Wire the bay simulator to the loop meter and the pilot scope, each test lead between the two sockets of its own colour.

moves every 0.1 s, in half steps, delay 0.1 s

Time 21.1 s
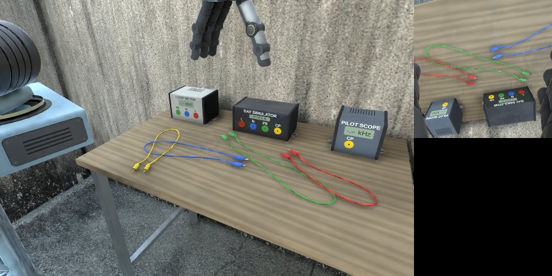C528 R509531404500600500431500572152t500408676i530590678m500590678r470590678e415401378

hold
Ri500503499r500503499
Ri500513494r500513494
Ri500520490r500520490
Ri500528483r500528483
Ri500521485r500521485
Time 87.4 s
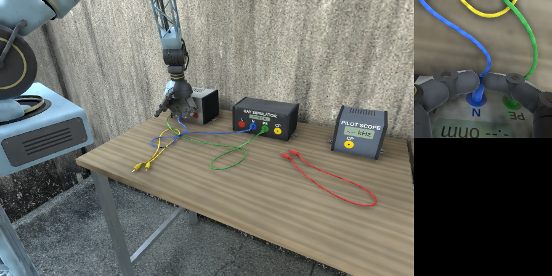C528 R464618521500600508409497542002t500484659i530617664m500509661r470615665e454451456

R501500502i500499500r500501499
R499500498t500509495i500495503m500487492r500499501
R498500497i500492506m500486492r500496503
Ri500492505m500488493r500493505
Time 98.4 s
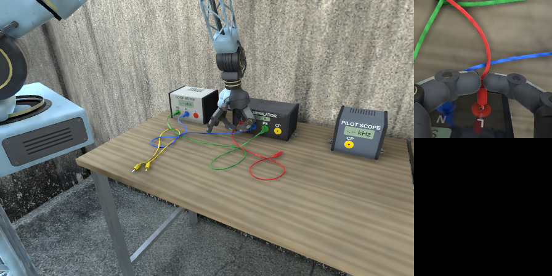C528 R521618481507600503413505549001t500485657i530607670m500510660r470607670e481452427

R503502508
R502500506502496499500
R499498506502494499500
R498496504500492500500
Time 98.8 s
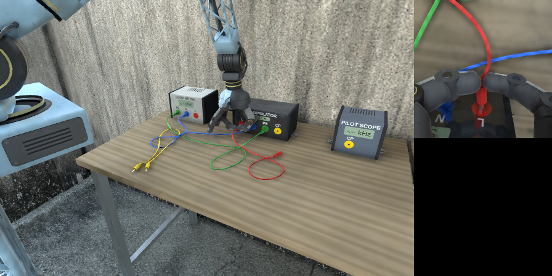C528 R522619482508600503413505548001t500485657i530607670m500510660r470607670e481453428

R496496505500490500500
R498498504500492500500t500503499
R498498504500494500500
R498498504500496500500
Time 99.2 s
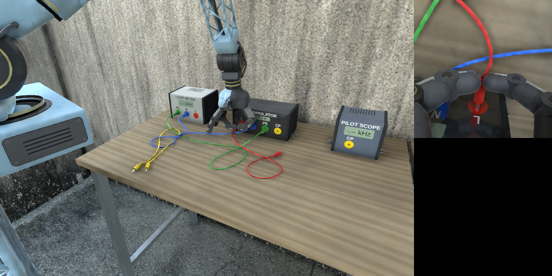C528 R521618482508600504410505543002t500485657i530607670m500510660r470607670e481453427

hold
hold
hold
R503498505i500504498r500504498
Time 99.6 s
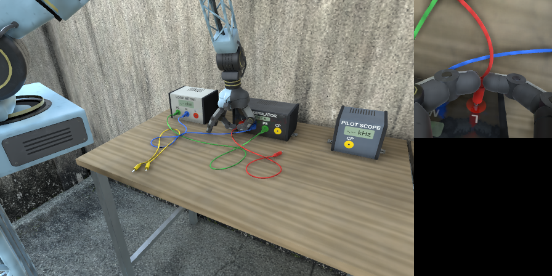C528 R521618482507600504409505542002t500485658i530607670m500510660r470607670e481453427

R503498508i500506496r500506496
R503498510i500507496r500507495
R503498510i500505496r500506496
R505498511i500503497r500504497
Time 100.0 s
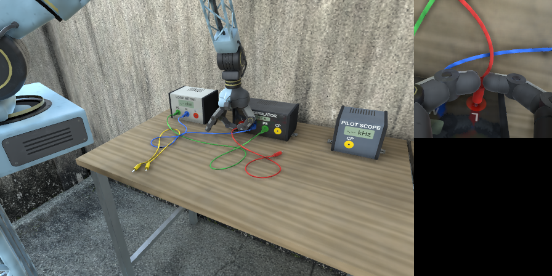C528 R521618483507600503409505542002t500485658i530615665m500510660r470614666e481453427

R507498513i500502498r500502498
R508498514r500501499
R507496517
R506498515
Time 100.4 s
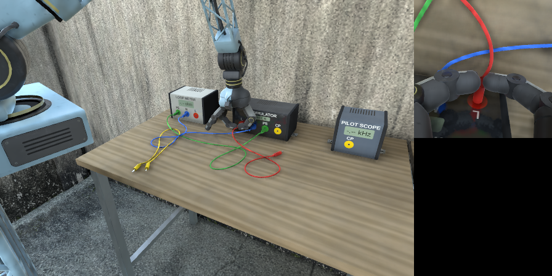C528 R522618484507600503409505542002t500485658i530617663m500510660r470617663e482454427

R506498515
R505498514m500495498
Rt500504498m500494497
Rt500505498i500499501m500493497r500499501
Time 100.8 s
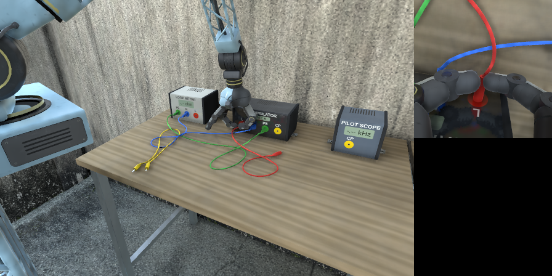C528 R523618485507600503409505542002t500485658i530617663m500510660r470617663e482454428

Rt500505497i500498501m500492496r500498501
hold
R504498509t500506496i500498502m500491495r500498502
R502498506t500507496i500497502m500490494r500497502
R500498503i500495504r500495504
R497498500t500508496i500493505m500489494r500493504
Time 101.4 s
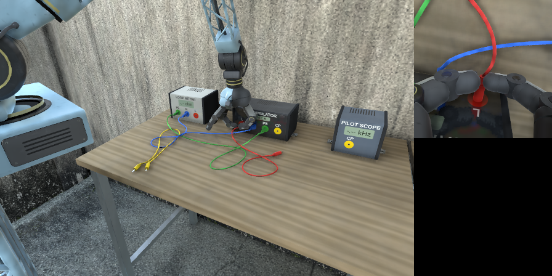C528 R523618485507600504409505542002t500485658i530613666m500510660r470613666e482454427

R497498500i500492505m500488493r500492505
Ri500492505r500492505
Ri500493504m500490495r500492505
R501500504i500493504m500491495r500492504
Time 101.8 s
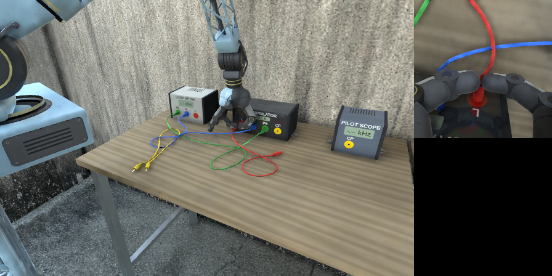C528 R522618485508600504409505542001t500484659i530606671m500509659r470606671e482454427

Rt500507496i500497501m500493496r500497502
Rt500502497i500509494m500500498r500510494
R501500502t500496499i500521486m500508500r500516490
Rt500494500i500520487m500510501r500520486
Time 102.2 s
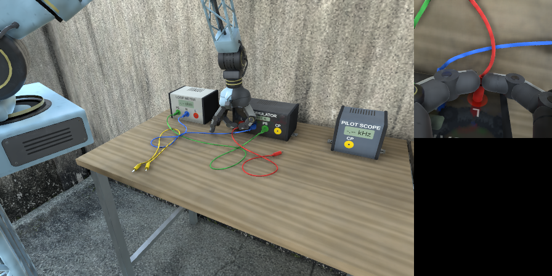C528 R522618485507600504409505542001t500484659i530602673m500509659r470602673e482454427

R501500502t500494500i500515489m500510501r500515489
Rm500505501r500510492
Rm500502500
hold
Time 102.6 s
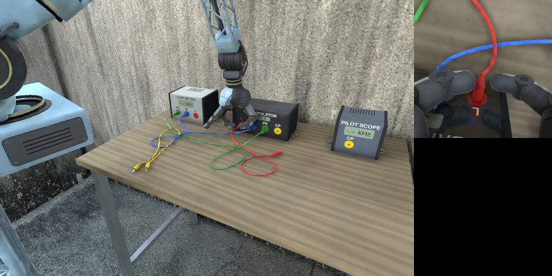C528 R523618485507600504409505542017t500479658i530624658m500519660r470623659e482454428

hold
R497484492
R493464483
R488444467500504500500
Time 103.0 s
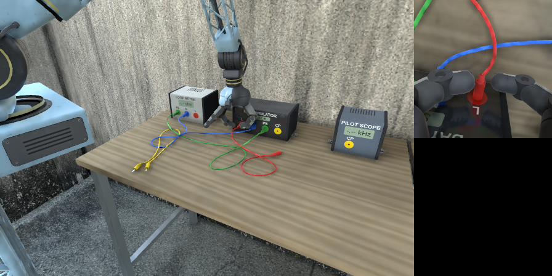C528 R522615484508600504409505542018t500478658i530624657m500520660r470624657e480451426

R493440449500508503500
R516458427499522506500
R546482410500538507500
R567502401500546510500
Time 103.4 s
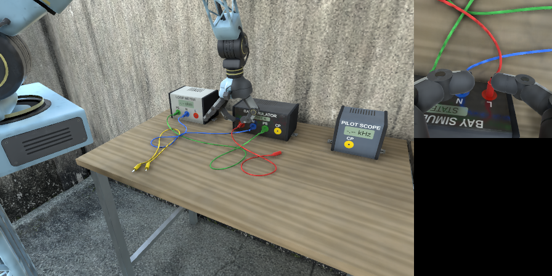C528 R525606470506600503416504554018t500478658i530625657m500520660r470624657e479444415

R572506402501548509500
R571508400501548509500
R570510403501548509500
R565520409503544508500
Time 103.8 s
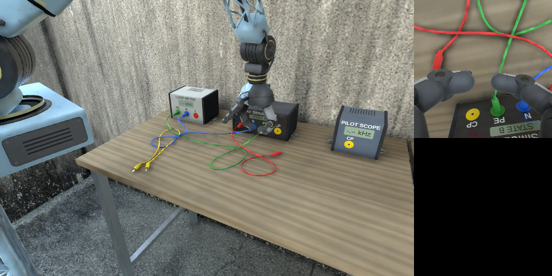C528 R537607453501600503435499576018t500478658i530625657m500520660r470624657e485445406

R557532422502538506500
R534544451501524502500
R514546482500510500500
R499532498
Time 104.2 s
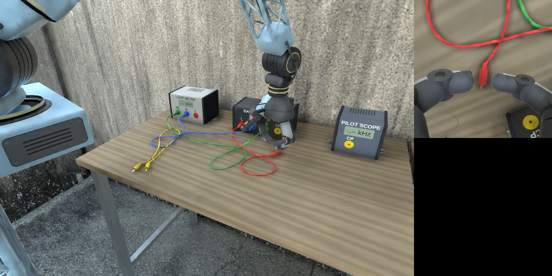C528 R547614440498600504455495589018t500478658i530625657m500520660r470624657e492452397

R498512501
hold
hold
hold
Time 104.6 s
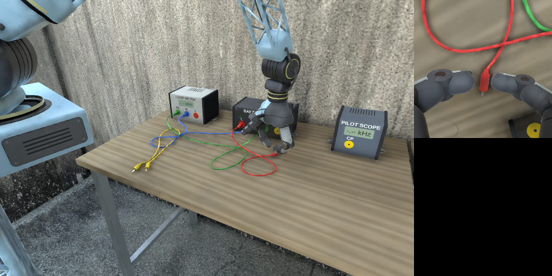C528 R547617440498600504455496589018t500478658i530625657m500520660r470624657e493454397

R501518509500496500500
R504534516500492500500
R503542518500492500500
R504534512500494500500
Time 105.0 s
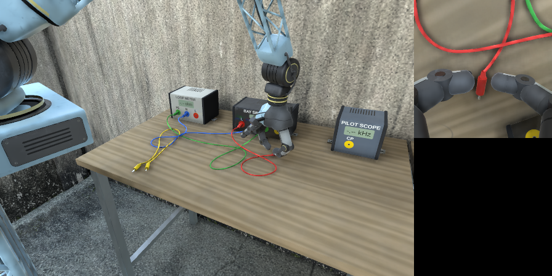C528 R547621442498600504452496587018t500478658i530625657m500520660r470624657e495457399

R500526503
R501524502
R500518500
Rr500497503
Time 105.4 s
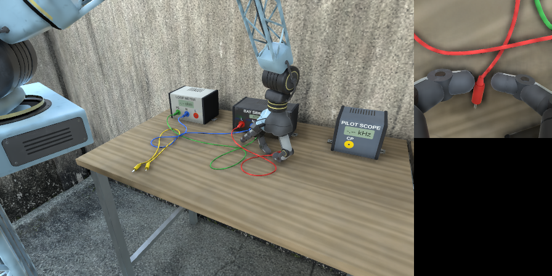C528 R548626443498600505450494586018t500478657i530625657m500520660r470628654e498462399

Rt500504501m500496500r500497503
Rm500495500
Rm500495500
Rt500503501m500495500
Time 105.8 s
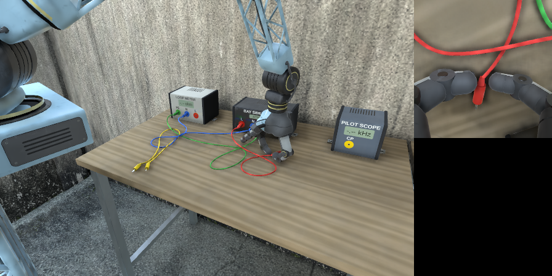C528 R548626443498600505450494586011t500481657i530625657m500516660r470629653e498462399

Rm500495500
Rt500503501m500495500
Rt500503501m500495500
Rt500503501m500495500
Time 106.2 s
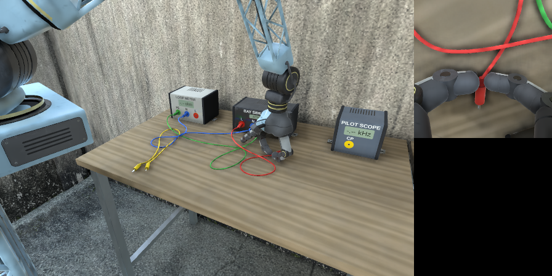C528 R548626443498600505450494586004t500484657i530625657m500511660r470629653e498462399

Rt500500501m500498499
Rt500502499i500498502m500494497r500493507
Rt500504498i500494505m500491495
Ri500491508
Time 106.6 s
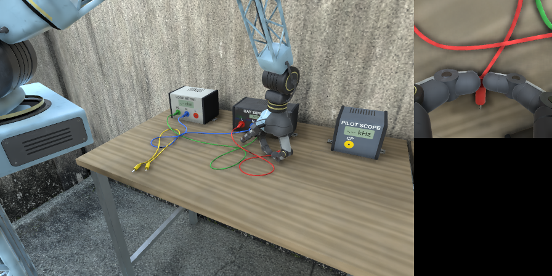C528 R548626443498600506450494586001t500485657i530622659m500509660r470628654e498462399

R497502500i500492507r500492507
R497494500i500492506r500491508
R500482500i500492506
R500470500r500493506
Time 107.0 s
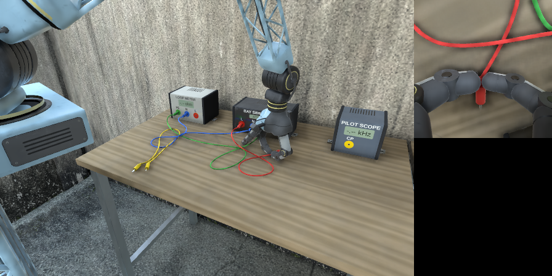C528 R547625443498600505450494586001t500485657i530610669m500509660r470623658e497461398

R500456500i500498501r500492506
R500446500r500492506
R500452500m500493497r500492506
R499476498t500502499i500498501m500495497r500492505
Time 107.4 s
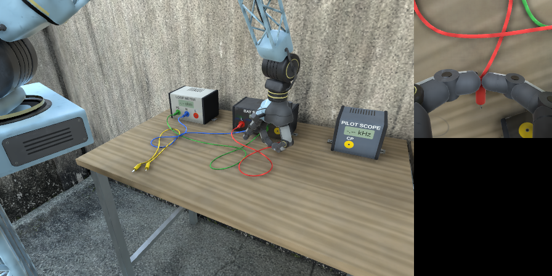C528 R547615443498600504450496586001t500485657i530608670m500509660r470614665e493454398

Rt500502500i500499500m500496498r500492505
Rr500493504
Rr500497502
hold
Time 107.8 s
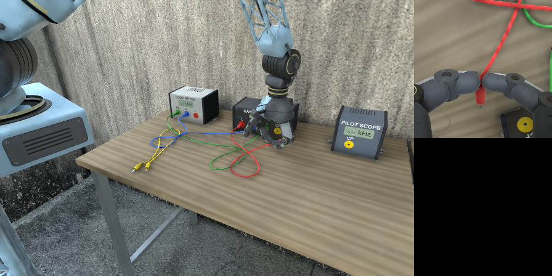C528 R547615443498600504450496586001t500484658i530606671m500509661r470606670e493454398

R493492505500496500500
R482476513500488500500r500501499
R463466527503482500500
R439470541504478502500m500495497
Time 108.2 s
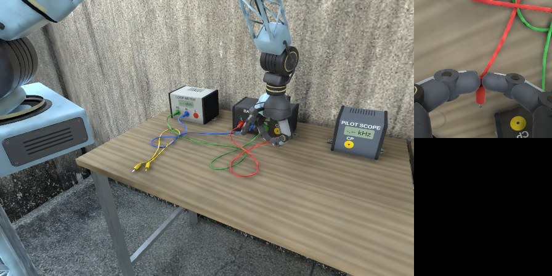C528 R545612444498600504446496584001t500485658i530606670m500509661r470606670e492452398

R417484552508480504500
R407494559509482506500
R403498560511484505500i500499500r500499501
R403502560510484507500
